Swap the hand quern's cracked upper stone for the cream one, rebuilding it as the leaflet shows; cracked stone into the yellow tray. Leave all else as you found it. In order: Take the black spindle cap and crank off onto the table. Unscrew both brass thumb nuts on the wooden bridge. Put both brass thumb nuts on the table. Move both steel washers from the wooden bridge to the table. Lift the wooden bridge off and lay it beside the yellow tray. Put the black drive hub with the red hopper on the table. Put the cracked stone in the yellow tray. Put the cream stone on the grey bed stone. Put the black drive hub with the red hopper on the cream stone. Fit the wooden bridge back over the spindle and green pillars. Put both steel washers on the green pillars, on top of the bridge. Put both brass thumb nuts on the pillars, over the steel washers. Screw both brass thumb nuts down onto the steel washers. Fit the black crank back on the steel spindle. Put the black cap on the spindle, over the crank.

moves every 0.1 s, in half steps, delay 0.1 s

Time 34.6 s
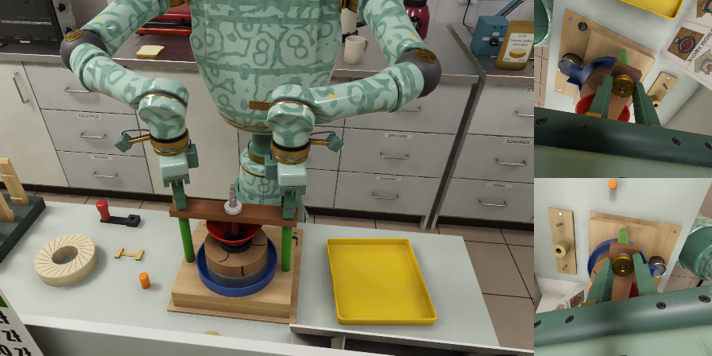C538 R457636409500600500458500591028e405580461 L511637403500600500521500402028e573581440

R500498502502386500500 L500498500500384500500
R500498502502386502500 L500498500500386500500
R500498502502386502500e510522503 L500498502502386500500
R500498502502386502500 L500498502502386500500
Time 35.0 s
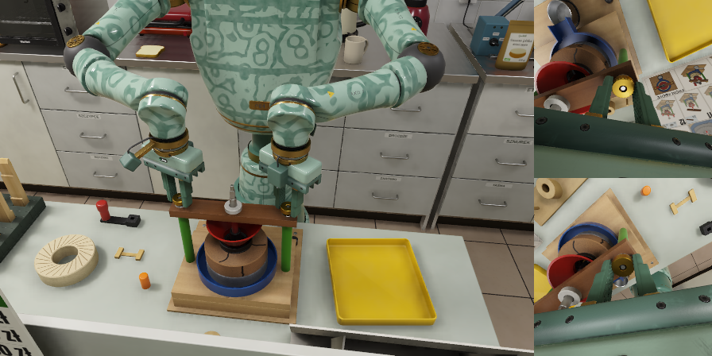C538 R457636409500600500405500530028e406584462 L511637403500600500587500450028e573577439

R500498502500386502500 L500498502502386502500
R500498502500386502500 L500498502502386502500e502474496
R500498502500386502500 L498498502502386502500
R498498502500386502500 L498498502500386502500
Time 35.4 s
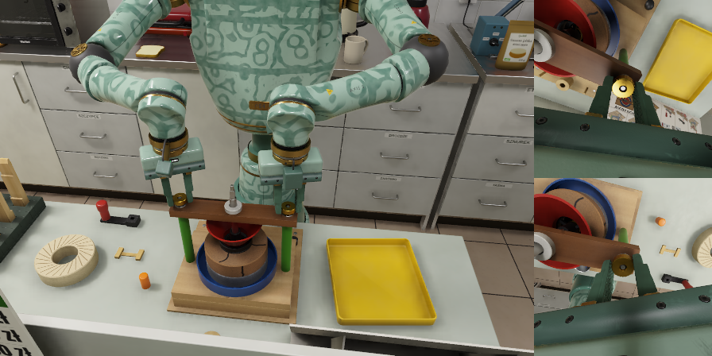C538 R458636409501600500414501449028e407588463 L511637402501600500595499531028e573572438

R498498502500386502500e510518503 L498498502500386502500
R498498502500386502500 L498498500500386502500
R498498502500386502500 L498498500500386502500
R498498502498386502500 L498498500500386502500
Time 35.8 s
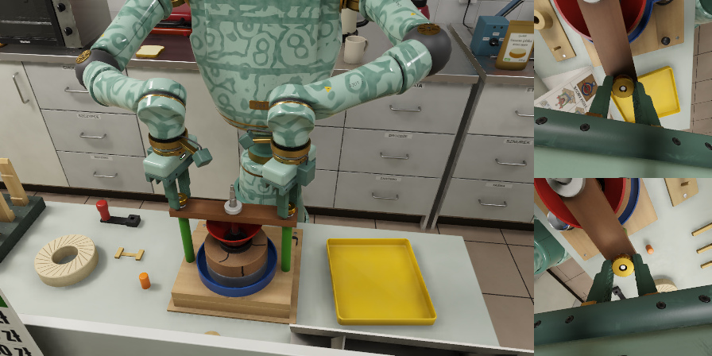C538 R458636409501600500470500405028e409591464 L512637403501600500550499587028e573569437

R498498502498386502500e510518503 L498498500500386502500
R498498502498386502500 L498498500500388502500
R498498502498386502500 L498498500498388502500
R498498502498386502500 L498498500498386502500
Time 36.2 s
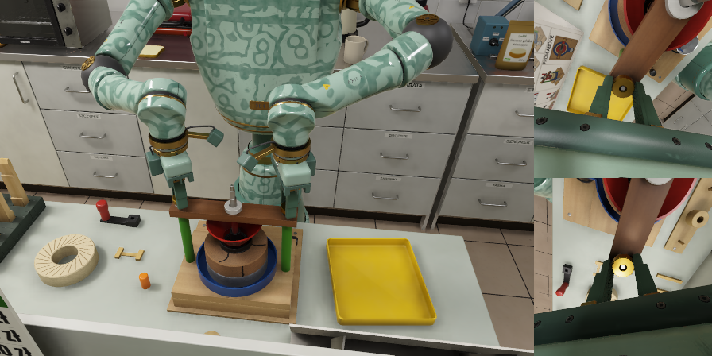C538 R458636409501600501560500420028e411595464 L512637403501600500460500592028e572564437

R498498502498386500500e513518505 L498498498498386502500e496472498
R498498502500386500500 L498498498498386502500
R498496502500386500500 L498496498498386502500
R498496502500388500500e513516505 L498496498498386502500
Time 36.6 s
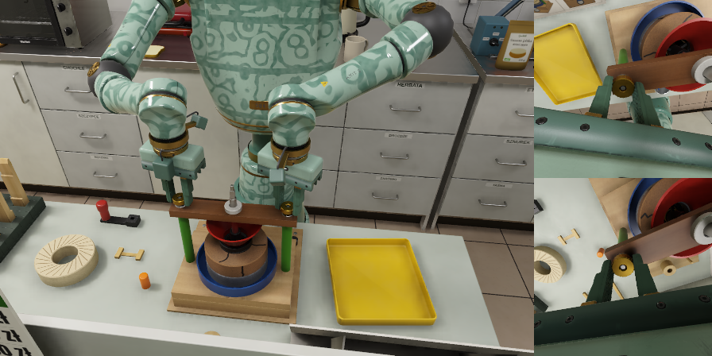C538 R458636409500600500600500490028e414598465 L512637403501600501405501532028e570558436

R498494502500386500500 L498494498498386502500
R498494502500386500500 L498494498498386502500
R498492502500386500500e500496498 L498492498498386500500
R498490502500386500500e502496496 L498490498498386500500
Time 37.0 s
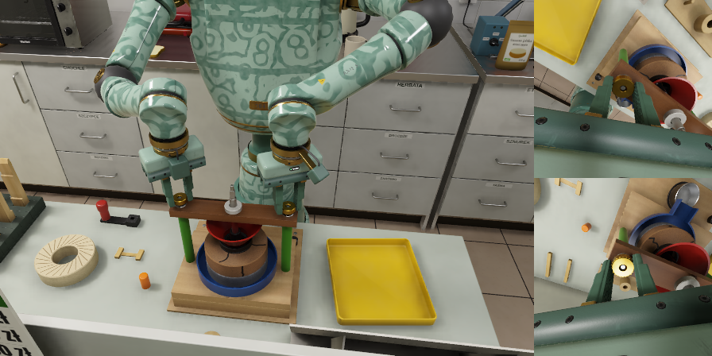C538 R458636409500600500574500567028e416601466 L511637403501600501413501451028e568553436

R498490502502394500500e508502499 L500490498498394500500
R498490502500432500500 L500490500498432500500
hold
hold
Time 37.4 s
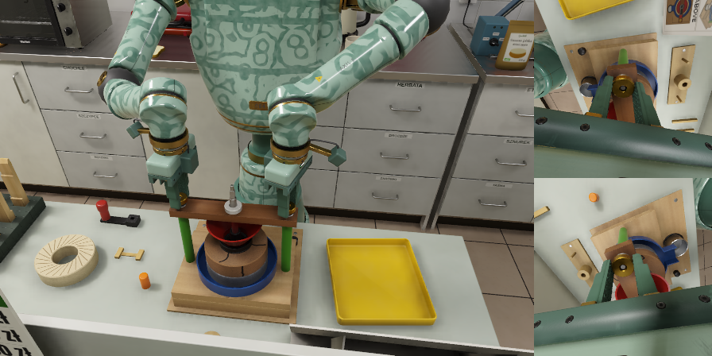C538 R458636409500600500522500598028e417602467 L511637403500600501457501410028e566549437

hold
R498490502500500500513 L500490500498500500512
hold
hold
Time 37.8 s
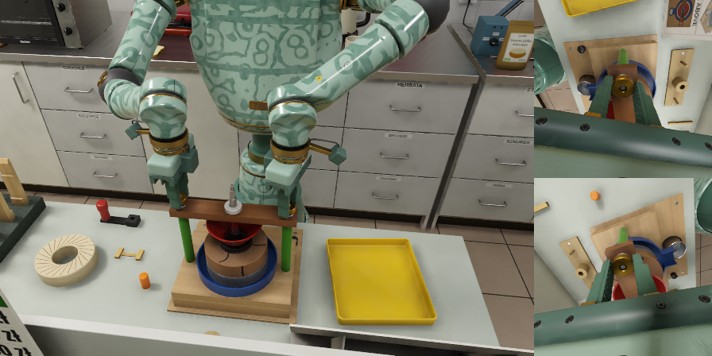C538 R457635409500600500521500598041e417602467 L511636402500600500458500409040e566549437

hold
R502500500502526500500 L500500500500526500500
R502500500500570500500 L500500500500570500500
R500500502500602500500 L500500502500602500500e512524499
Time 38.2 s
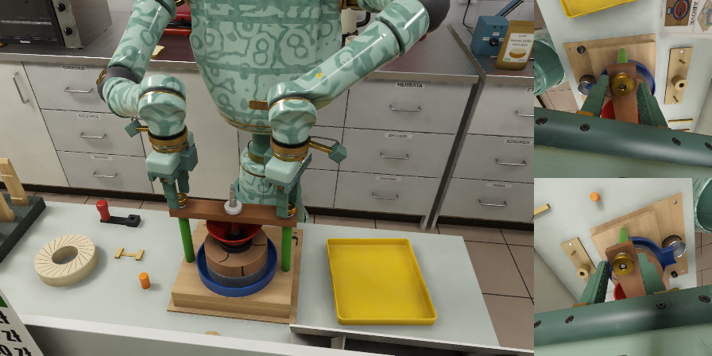C538 R457635409500600500534500594041e416600466 L511636403500600500446500416040e567551437

R500500502500612500500 L500500500498612500500
R500498500500614500500 L500500500498614500500
R500500500498614500500 L500500502500614498500
R500500500498614500500e488488497 L500500502500614498500
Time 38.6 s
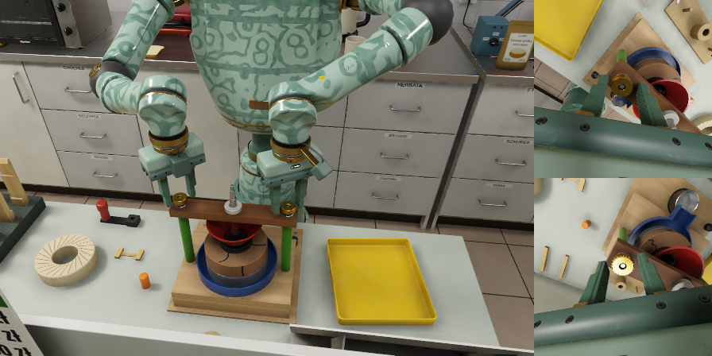C538 R457635409500600500592500539041e412596465 L511636402500600500402500482040e570556436

R500500502500614500500 L500500502500614500500
R500498502500614498500 L500500500498614500500e508520501
R500498500498614500500 L500500500498614500500
R500498500500614500500 L500500500498614498500
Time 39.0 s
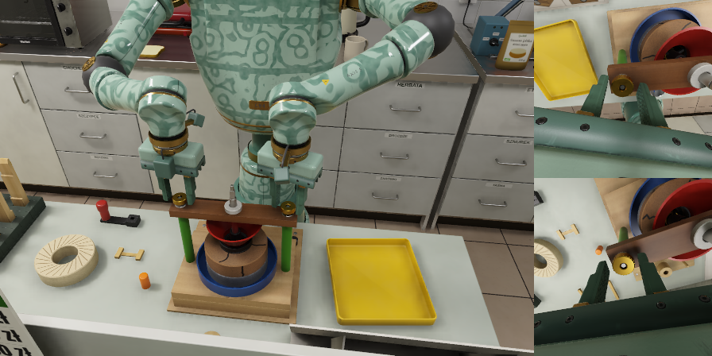C538 R457635409500600500591500458041e410593464 L511636402500600500421500561040e572561437

R500500502500614500500 L502500502500614498500
R500500502500614500500e494488497 L500498502500614500500
R500500502500612500500 L500500502500614500500
R500498500498612500500 L500500500498612500500
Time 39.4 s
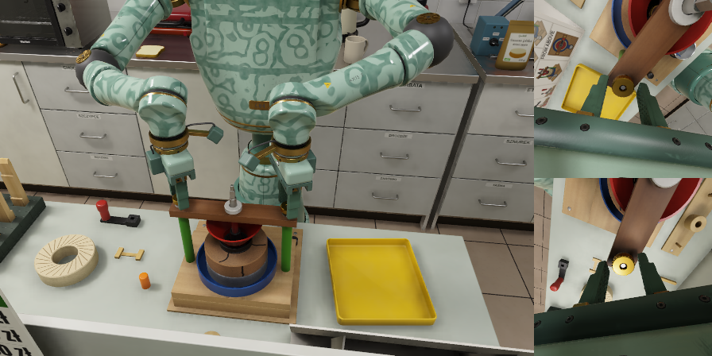C538 R457635409500600500529500404041e408590463 L511636403499600500493500600040e573567437

R500498500498614500500 L500500500498612500500
R500500502500614498500 L500500502498614498500
R500500502500614498500 L500500502498614498500
R500500502500614500500 L500500502500614500500
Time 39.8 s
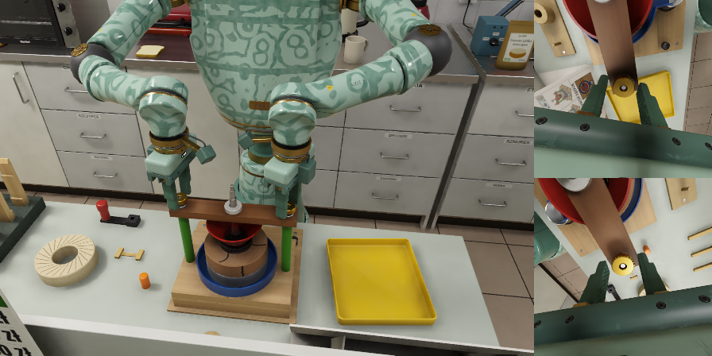C538 R457635409500600500449500414041e407586462 L511637403500600500569500572040e573572438

R500498500500614500500e498488496 L500500500500614500500e500514502
R500498500500614500500 L500500500498614500500
R500500502500612500500 L500500502498614500500
R500500502498614500500 L500500502498612500500
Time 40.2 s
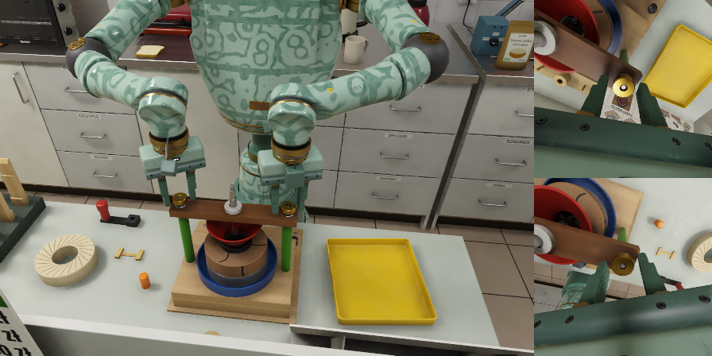C538 R457635409499600500402499481041e406582461 L511637403500600500600500497040e573575439

R500498502498614498500 L500500500500612500500
R500498500500614498500 L500500500500614498500
R500500500500614498500 L500500502498614500500
R502500502500612500500 L500500502498614500500
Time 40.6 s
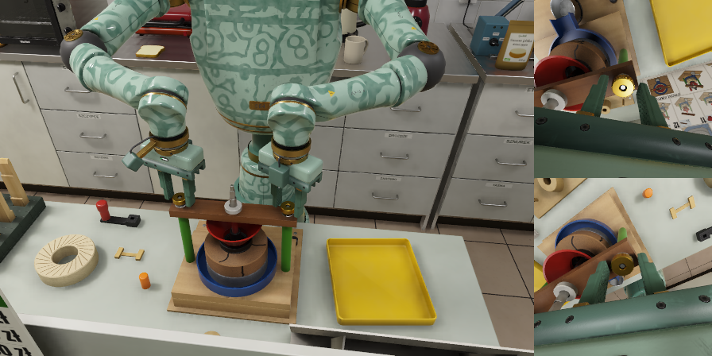C538 R457636409500600500420500560041e405578460 L511637403500600501565500424040e573580440

R502498502500612500500 L502500502498614500500
R500498502500590500500 L500500500500590500500
R498500500500546500500 L500500500500544500500
Re500506502
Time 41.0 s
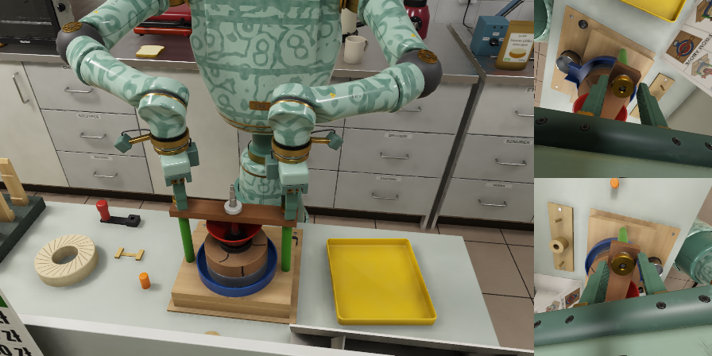C538 R457636409500600500478499597041e405575460 L511637403500600500500500400040e572583440

hold
R502498502500498500460 L500498502500500500460
hold
hold
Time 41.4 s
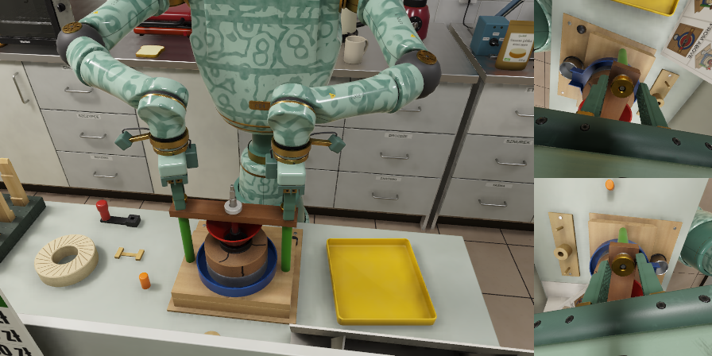C538 R457636409500600500479499598028e405576460 L511637403500600500499500400028e572583440

hold
R500498502500476500500 L500500500500474500500
R500498502500430500500 L500500500500430500500
R500498502500398500500 L500498500500398500500
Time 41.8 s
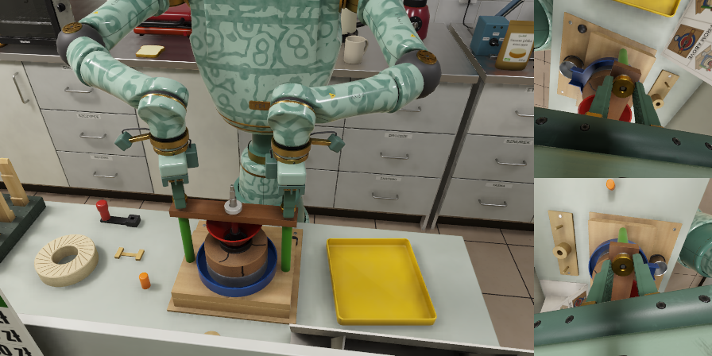C538 R457636409500600500466500594028e405576460 L511637403500600500512500401028e573582440

R500498502500386500500 L500498500500386500500
R500498502500384500500 L500498500500384500500
R500498502500386500500 L500498500502386500500
R500498502500386500500e507524505 L500498500502386500500e501474494
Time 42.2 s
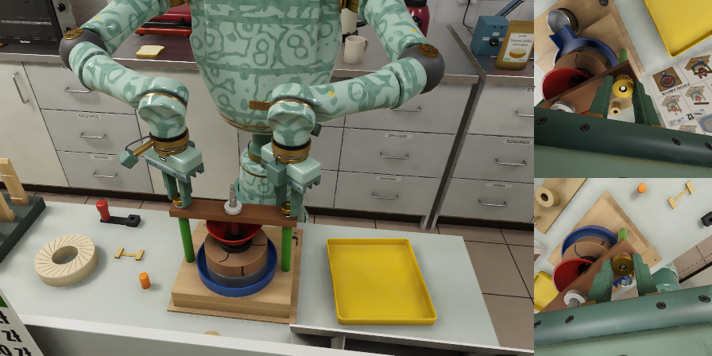C538 R457636409500600500408500539028e405580461 L511637403500600500581500441028e573578439

R500498502500386500500 L500498500500386502500
R500498502500386500500 L500498500500384502500
R500498502500386502500 L500498500500384502500
R500498502500386502500 L498498500500386502500
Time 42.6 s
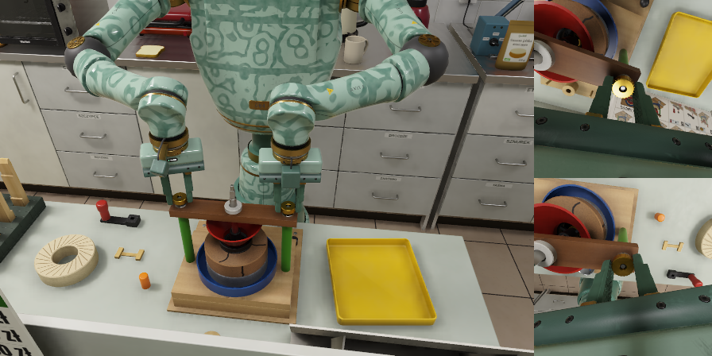C538 R457636409500600500409500458028e406584462 L511637403501600500598500521028e573573438

R500498502500386502500 L498498500500386502500
R500498502500386502500e508520503 L498498500500386502500
R500498502500386502500 L498498500500386502500
R500498502500386502500 L498498500500386502500
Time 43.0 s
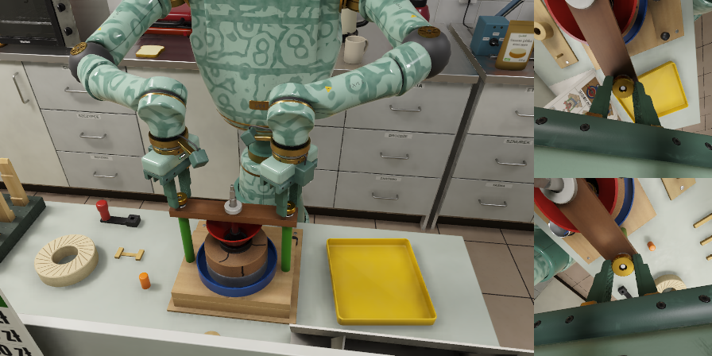C538 R457636409501600500470500405028e407588463 L511637403501600500550499586028e573569437

R500498502500386502500 L498498500500386502500
R500498502500386502500e511520505 L498498500500386502500e498472498
R500498502500386502500 L498498500498386502500
R500498502500386502500 L498498500498384502500
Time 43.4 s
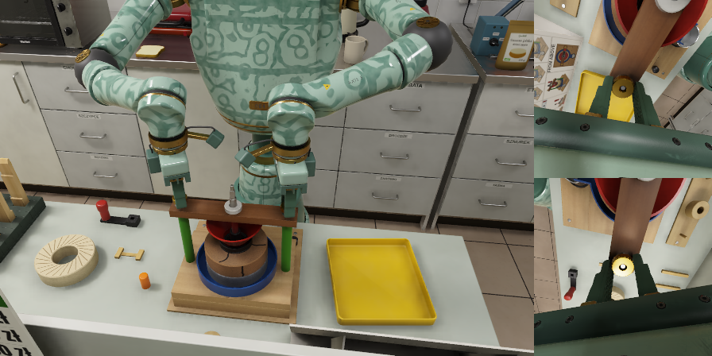C538 R457636409501600500551500414028e409592464 L511637403501600500470500595028e572564437

R500498502500386502500 L498498500498386502500
R498498502500386502500 L498498500498386502500
R498498502500386502500e513518505 L498496500498386502500
R498496502500386502500 L498496500498386502500
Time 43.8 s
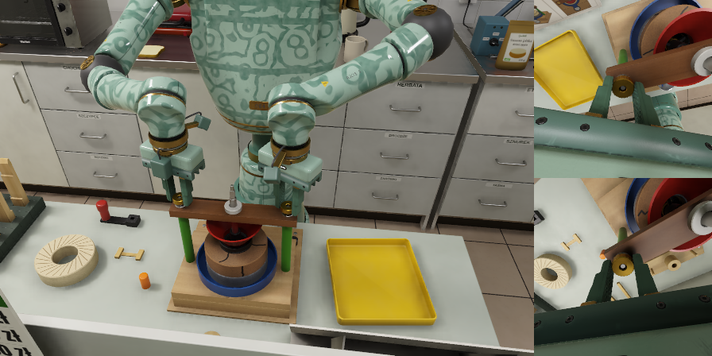C538 R458635409501600500598499480028e411595465 L511637403501600500409500541028e571559436

R498496502500386502500 L498494500498386502500
R498494502500386502500 L498494500498386502500
R498494502500386502500e515514504 L498492500498386502500e488466501
R498492502500386502500 L498492500498386500500e486464502
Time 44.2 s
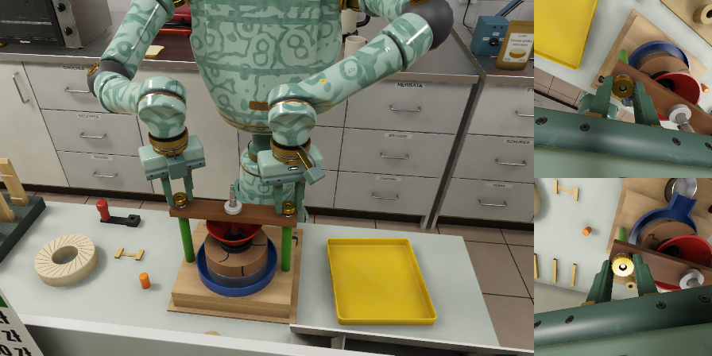C538 R458635409501600500586499550028e413597465 L511637403501600501405501470028e569556436

R498490502500386502500 L498490500498386500500e486464504
R498490502500412502500 L498490500498412502500e490474503
R498490502500456500500 L498490500498456500500
hold
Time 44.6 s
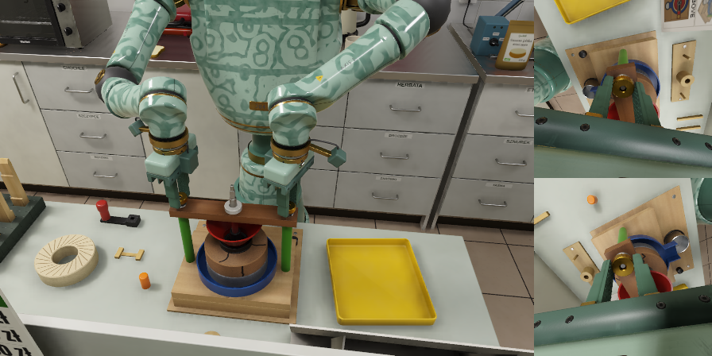C538 R458635409501600500524499597028e416601466 L511637403500600501456501410028e566549437

hold
hold
R498490502500500502513 L498490500498500500513
hold
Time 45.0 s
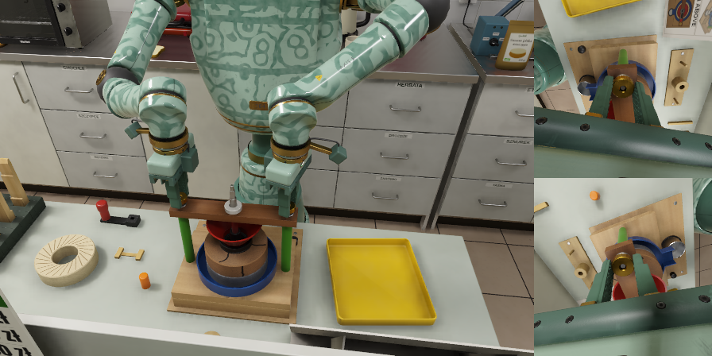C538 R458635409501600501521499598028e417601466 L511637403500600501458501409030e566549437

hold
R500500502500502500500
R500502500500526500500 L500502500500526500500
R500500500500570500500 L500500500500570500500
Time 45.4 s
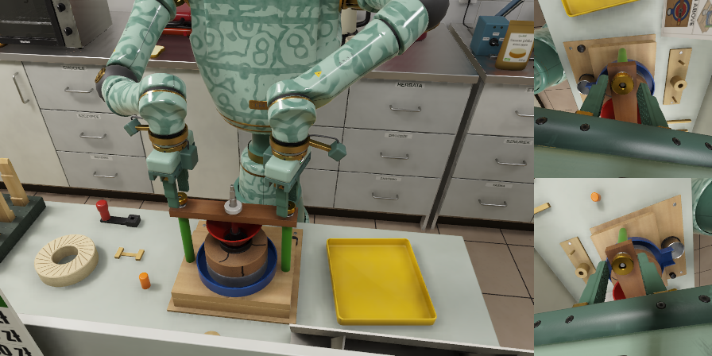C538 R457634409500600500523500597041e416600466 L511636402500600500456500410041e566549437

R500500502498602500500 L502500502500602500500
R500498502498612500500e487488495 L502500502500612500500
R500500502500614500500 L500500502500614500500
R500500500500614498500 L500500500498614500500
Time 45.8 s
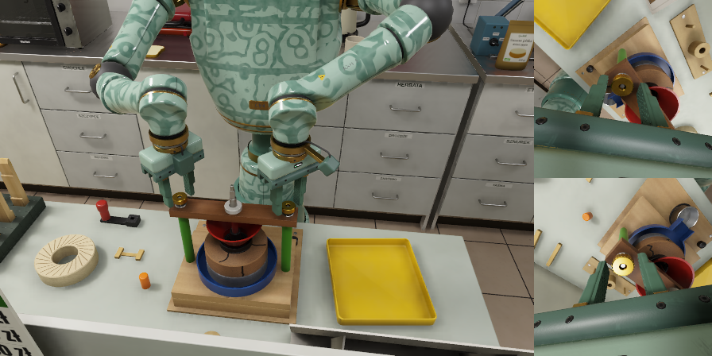C538 R457634409500600500582500557041e413597465 L511636403500600500407500462041e570555436

R500498500498614498500 L500500500498614500500
R500498500498614500500 L500500502500614498500e506520501
R500500502500614500500 L500500502500614498500
R502500502500614500500 L500500500500612500500
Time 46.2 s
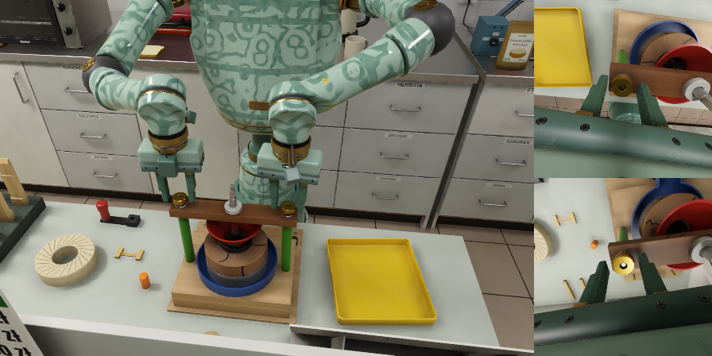C538 R457635409500600500597500477041e410593464 L511636402500600500410500544041e571560437

R500500500500614500500e494488497 L500500500500612500500
R500498500500614500500 L500500502498614500500
R500498502500612498500 L500498502498614500500
R500498502498612500500 L500498502498614500500
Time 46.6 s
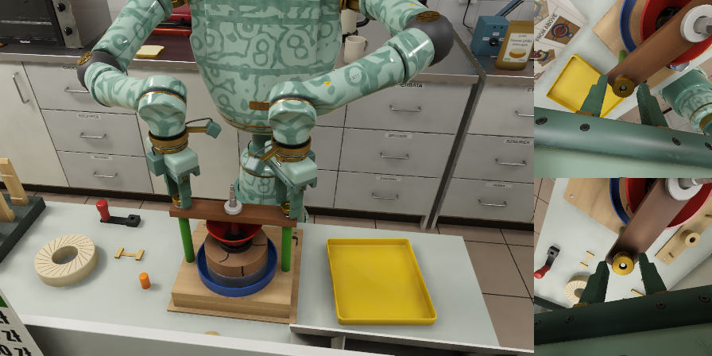C538 R457635409500600500548500413041e408590463 L511636403500600500472500596041e573566437

R500500500498614500500 L500500500498614498500
R500500500500614500500 L500500500500614498500e498516502
R500500500500614500500 L500500500500614500500
R500500502500614500500 L500500502498614500500
